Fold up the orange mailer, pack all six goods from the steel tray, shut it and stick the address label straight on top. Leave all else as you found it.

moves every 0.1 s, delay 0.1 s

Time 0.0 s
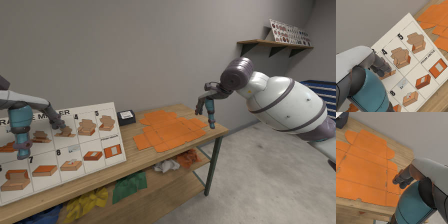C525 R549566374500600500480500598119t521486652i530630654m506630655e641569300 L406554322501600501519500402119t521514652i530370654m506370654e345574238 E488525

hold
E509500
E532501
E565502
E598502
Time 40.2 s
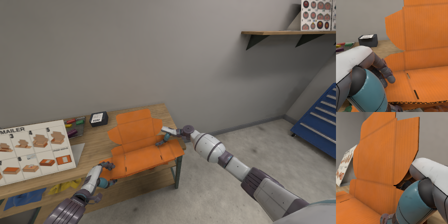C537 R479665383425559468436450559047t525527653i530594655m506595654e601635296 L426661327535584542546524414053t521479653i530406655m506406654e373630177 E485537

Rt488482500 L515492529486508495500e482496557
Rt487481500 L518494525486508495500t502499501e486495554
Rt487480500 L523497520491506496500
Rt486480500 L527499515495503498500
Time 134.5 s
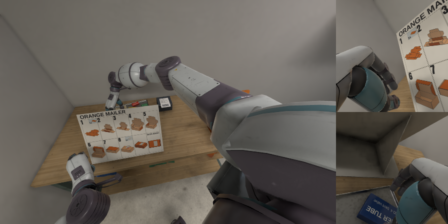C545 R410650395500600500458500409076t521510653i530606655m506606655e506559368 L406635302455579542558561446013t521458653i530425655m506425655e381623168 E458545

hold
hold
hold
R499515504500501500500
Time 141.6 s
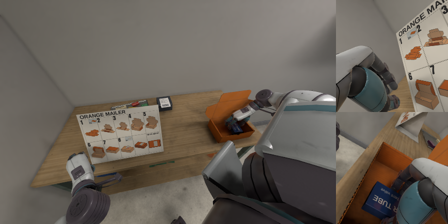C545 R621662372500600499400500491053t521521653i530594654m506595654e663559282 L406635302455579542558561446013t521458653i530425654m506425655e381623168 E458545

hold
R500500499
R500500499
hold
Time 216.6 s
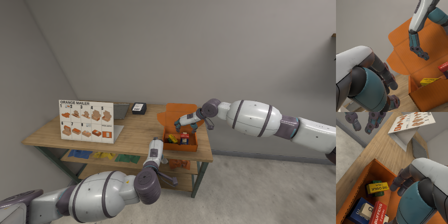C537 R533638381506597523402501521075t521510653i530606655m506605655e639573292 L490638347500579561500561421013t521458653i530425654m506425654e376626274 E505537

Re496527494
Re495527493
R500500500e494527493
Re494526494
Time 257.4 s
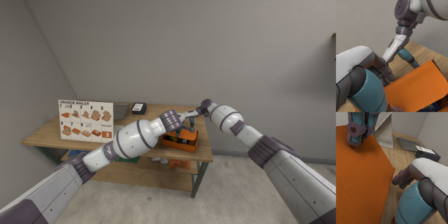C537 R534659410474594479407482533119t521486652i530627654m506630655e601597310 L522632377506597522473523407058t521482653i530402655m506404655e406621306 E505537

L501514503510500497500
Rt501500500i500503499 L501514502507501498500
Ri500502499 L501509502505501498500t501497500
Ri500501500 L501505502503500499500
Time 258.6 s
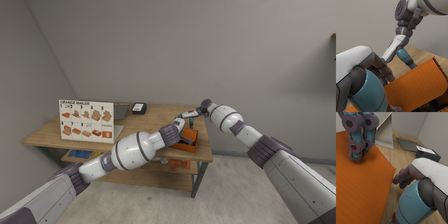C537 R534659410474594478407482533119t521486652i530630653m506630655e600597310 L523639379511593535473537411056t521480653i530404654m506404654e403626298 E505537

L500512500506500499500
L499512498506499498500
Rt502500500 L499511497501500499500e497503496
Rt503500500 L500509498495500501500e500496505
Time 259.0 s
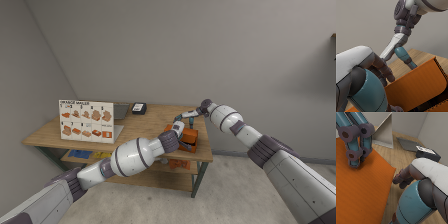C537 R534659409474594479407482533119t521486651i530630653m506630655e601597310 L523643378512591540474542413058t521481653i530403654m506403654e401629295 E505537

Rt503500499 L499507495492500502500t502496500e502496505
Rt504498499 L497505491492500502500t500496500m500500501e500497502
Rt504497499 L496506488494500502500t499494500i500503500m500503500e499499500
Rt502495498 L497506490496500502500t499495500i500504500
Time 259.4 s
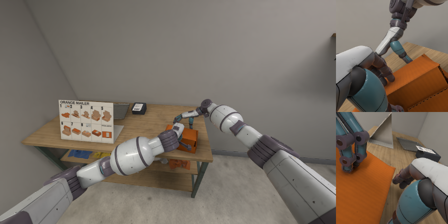C537 R534660409474594478407482533119t525484651i530630653m506630655e600597310 L521646374510595531473533410055t522478653i530403654m506400655e400627295 E505537

Rt498498500 L498509493496500501500t499503500i500501500
Rt496502501 L499511497496500501500m500504499
Rt497504502 L500511500496500501500i500499500
L501510501495500501500m500504500
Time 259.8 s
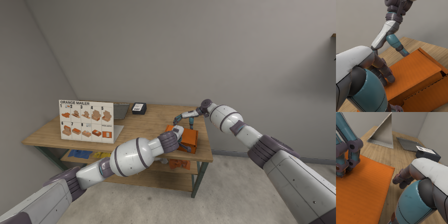C537 R534659409474594478407482533119t522485651i530630653m506630655e600597310 L521650372508596526472527408056t521480653i530404654m506403654e401628295 E505537

L500507501495500501500
L500504501497500501500
hold
hold
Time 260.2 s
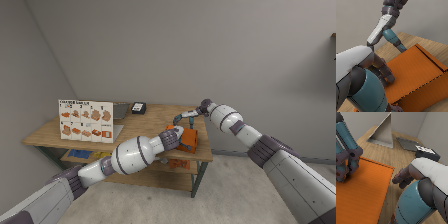C537 R534659409474594478407482533119t522486652i530630653m506630655e600597310 L521652372507597522472523407055t521480653i530404654m506404654e402628296 E505537

R510481500503506499500t500502500i500495501m500499500 L499484498
R520461499505512499500t500505501i500491501m500495500e550489478 L498468498e498489511
R526452494506515499500t500508501i500490501m500492500 L493468501501500500500m500499500e493486509
R525459487505515500500t500509501i500490500m500490500 L485483504502500500500e486490501
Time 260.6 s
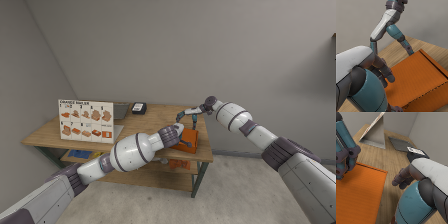C537 R540646409474596488413482545111t522491653i530621655m506625655e617593303 L519642372507597523471524407055t521480653i530404654m506405654e400624299 E505537

R525471479503515501500t500510500i500490500m500489500 L470490511503499499500m500498500e474490494
R525476472503515502500t499510500i500490500m500489500 L458486518505499498500
R526482464502515503500t499510500i500490500m500489500 L454484520506500498500
R527487458501515503500t500511500i500490500m500490500 L457487518505501499500
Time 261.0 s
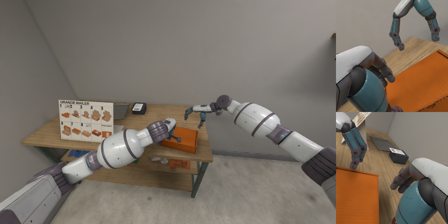C537 R551635397471596499426479563084t521504653i530608655m506611655e639589284 L504637379509595529473530409056t521480653i530404654m506404655e387619294 E505537

R528490455500515503500t500511500i500489500m500490500 L469489513504500499500
R529490455500515503500t500511500i500489500m500489500 L482493508e484490494
R529491456500515503500t500511500i500489500m500489500 L492499503501500500500
R526491460501514503500t500510500i500490500m500489500 L498499502
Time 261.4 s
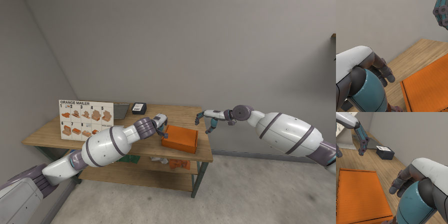C537 R563631379469595507443475578056t521518653i530593655m506597655e657582260 L494633383510594533473534410056t521480653i530404654m506404655e378614291 E505537

R515495474500508502500t500509500i500495500m500489500
Rt500509500i500495500m500495500
Rt500508500i500496500m500495500
Rt500503500m500496500
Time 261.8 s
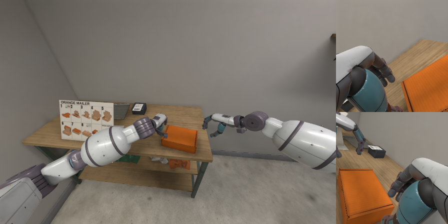C537 R567629372467594510449474582035t521530653i530585655m506587655e662579252 L495633383510594533473534410056t521480653i530404654m506404655e379615291 E505537

Rt500499500i500499500m500499500
Rt501505499i500495499m500498499
R501499499t500501500i500499500m500499500
R501499499t500502500i500498500 L500500499
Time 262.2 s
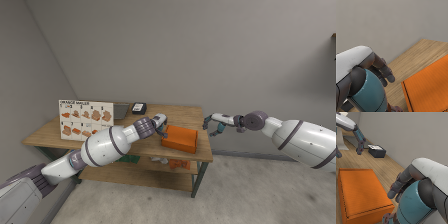C537 R567629372467594510449474582030t522532653i530582654m506584654e662579252 L494633383510594533473534410056t521480653i530404654m506404655e379615292 E505537

Ri500502500
L500501500
hold
hold
Lt500501500i500498500m500501500
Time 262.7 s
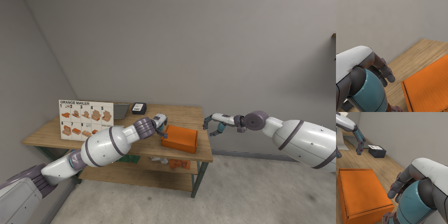C537 R567629372467594510449474582031t521532653i530584654m506584655e662579252 L495633383510594533473534410056t521480653i530404654m506404655e379615291 E505537

Lt500508501i498490502m500511496
Lt500520501i496480501m501531475
Lt501524500i493473498m502539452
Lt501523498i494481498m502524454
Lt500515498i496489498m501510471
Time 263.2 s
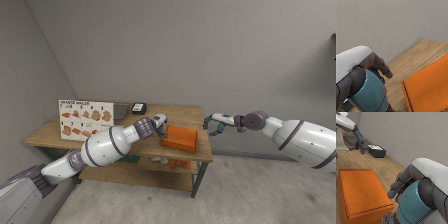C537 R567629372467594510449474582031t521532653i530584654m506584655e662579252 L495633383510594533473534410072t521503654i524378655m507442616e379615291 E505537

Li499495499m501501486
Lm501501492
hold
L490501509503498500500t500494501i500503501
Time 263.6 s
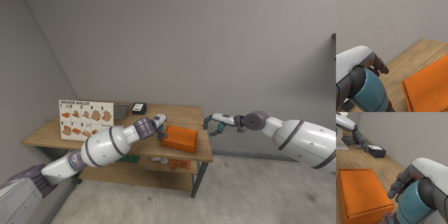C537 R567629372467594510449474582031t521532653i530584654m506584655e662579252 L495633383510594533473534410085t521513652i522371653m509445594e379615291 E505537

L472504524510494499500t500491502i500507502
R500500500 L458507534514492499500t500489501i500510502
L455508537516492499500t500489500i500510501e486506478
L454507538517491499500t500490500i499510500e490507480
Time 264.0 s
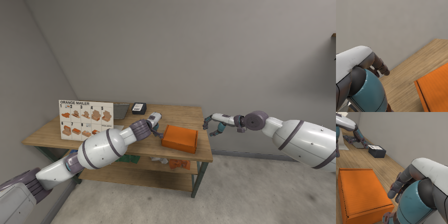C537 R567629372467594510449474582031t521532653i530584654m506584655e662579252 L479635397507587549482550415066t521500654i522382655m509446593e374616284 E505537

L456509538516491499500t500491500i499510500
L456508539516491499500t500490500i500510500
L456508539517491499500t500490500i500510500e508519484
L456509538517491499500t500490500i500509500e513522486
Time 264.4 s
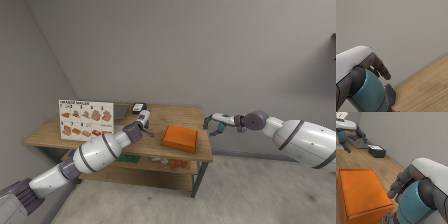C537 R567629372467594510449474582031t521532653i530584654m506584655e662579252 L462637412502575566493566425050t521490654i521393655m509446593e374622277 E505537

L456509538517491499500t500491500i500509500e519525489
L456510538517491499500t500491500i500510500e524526493
Re501496500 L456509539517490499500t500491500i501511500e529525499
L466507530513492499500t500491500i501511500
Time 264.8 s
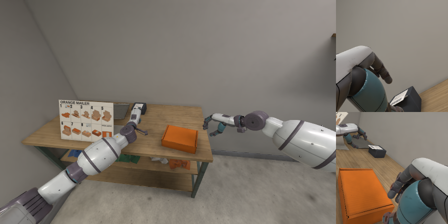C537 R567629372468594510449474582031t521532653i530584654m506584655e662578252 L443640430494558581503582442032t521478654i521406655m509446593e382631275 E505537

L484504515507496500500t500491500i501507500
Lt500497500i501505500
Lt500500499
Lt500498500
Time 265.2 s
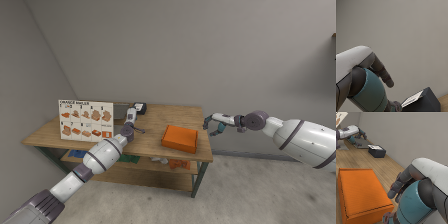C537 R567629372467594510449474582031t521532653i530584654m506584655e662578252 L436641436489550586506586450019t521470654i523415655m509446593e386633275 E505537

Lt500498500
hold
L500501501
L500501501
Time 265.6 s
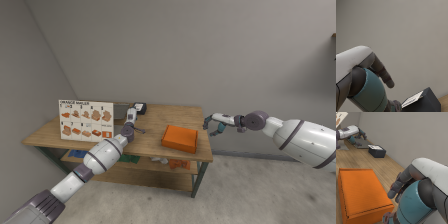C537 R567629372467594509449474582031t521532653i530584654m506584655e662578252 L436641436489550586506586450017t521468653i523416655m509446593e386633275 E505537

hold
hold
L498511515
L496522530
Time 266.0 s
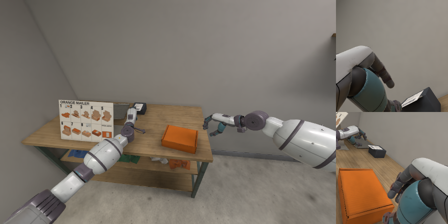C537 R567629372467594510449474582031t521532653i530584654m506584655e662578252 L436643439489550586506587450017t521468653i523416655m509446593e388634277 E505537

L496525535
L496521533
L496513529e518494523
L496506525t500498500i500503500e514491522
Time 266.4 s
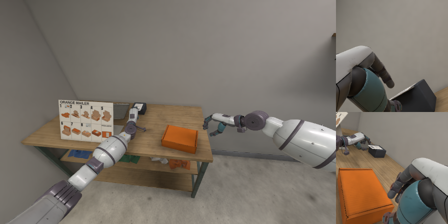C537 R567629372468594509449474582031t521532653i530584654m506584655e662578252 L434652453489550586506587450017t521468653i523416655m509446593e398633286 E505537

L496503522t500495500i500506500e512491520
L497503519t500495500i500506500
L499502512t500495500i501507500
Lt500495500i501507500
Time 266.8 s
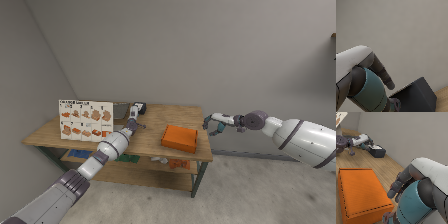C537 R567629372467594509449474582031t521532653i530584654m506584655e662578252 L433653461489550586506587450007t522462653i524424655m509446593e403630293 E505537

Lt500495500i501507500
Lt500495500i501507500
Lt500495500i501507500
Lt500495500i501506500
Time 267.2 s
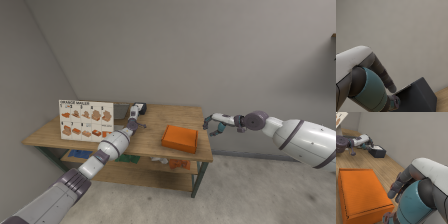C537 R567629372467594510449474582031t521532653i530584654m506584655e662578252 L433653461489550586506587450000t522457654i525431656m509446593e403630294 E505537

Lt499495500i500503499
hold
Lt500497498i501506498m500500499
Lt501494497i502511497m500501496
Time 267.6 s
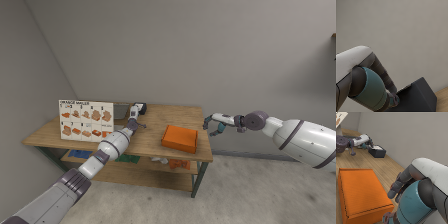C537 R567629372467594509449474582031t521532653i530584654m506584655e662578252 L433653461489550586506587450000t521454654i524432656m509446593e403630294 E505537

hold
Lm500500496
Lm500500496
Lm500500496
